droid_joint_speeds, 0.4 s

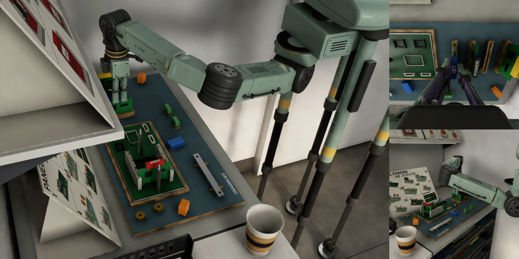R joints -27 105 85 93 75 94 113, 722 -189 102, 0 0 -100, 0 -100 0, 11. Torso joints 556. Base. Camera 1024 915 932, -36 -68 -64, -91 41 8

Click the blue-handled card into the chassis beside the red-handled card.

[-0.12, 0.18, -0.22, -0.12, -0.19, 0.24, 0.14, 1.00, 0.000, 0.000, 0.000, 0.000]
